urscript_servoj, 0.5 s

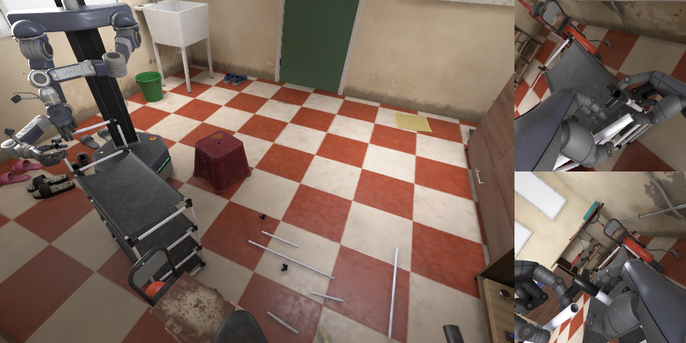R joints 22 21 19 62 82 -87 -7, 531 -235 696, 9 100 -2, 100 -9 -2, 34, tips 15 22 124, 24 71 125, 6 71 125, -10 40 66, -21 39 60. L joints -27 83 -80 45 55 -89 80, 494 -202 743, -25 -2 -97, -96 -16 25, 34, tips 15 -22 124, 24 -71 126, 6 -71 125, -10 -40 66, -21 -39 59. Torso joints 376. Base. Camera 1741 47 1392, -64 38 -67, 50 86 1
servoj([0.3835, 0.3684, 0.3398, 1.0851, 1.4311, -1.5140, -0.1273]) # right
rq_move(165) # right
set_thumb([0.015, 0.022, 0.124]) # right
set_index([0.024, 0.071, 0.125]) # right
set_middle([0.006, 0.071, 0.125]) # right
set_ring([-0.010, 0.040, 0.066]) # right
set_little([-0.021, 0.039, 0.060]) # right
servoj([-0.4772, 1.4522, -1.3963, 0.7798, 0.9665, -1.5561, 1.3982]) # left
rq_move(165) # left
set_thumb([0.015, -0.022, 0.124]) # left
set_index([0.024, -0.071, 0.126]) # left
set_middle([0.006, -0.071, 0.125]) # left
set_ring([-0.010, -0.040, 0.066]) # left
set_little([-0.021, -0.039, 0.059]) # left
set_torso([0.376])
set_base([0.000, 0.000, 0.0000])

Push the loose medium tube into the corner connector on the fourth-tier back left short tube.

servoj([0.3807, 0.3674, 0.3393, 1.0824, 1.4323, -1.5107, -0.1302]) # right
rq_move(166) # right
set_middle([0.005, 0.071, 0.125]) # right
set_little([-0.021, 0.039, 0.059]) # right
servoj([-0.4705, 1.4507, -1.3960, 0.7918, 0.9651, -1.5599, 1.4031]) # left
set_index([0.023, -0.071, 0.126]) # left
set_middle([0.007, -0.071, 0.125]) # left
set_ring([-0.010, -0.040, 0.065]) # left
set_little([-0.021, -0.040, 0.060]) # left
set_base([0.000, 0.000, 0.0001])
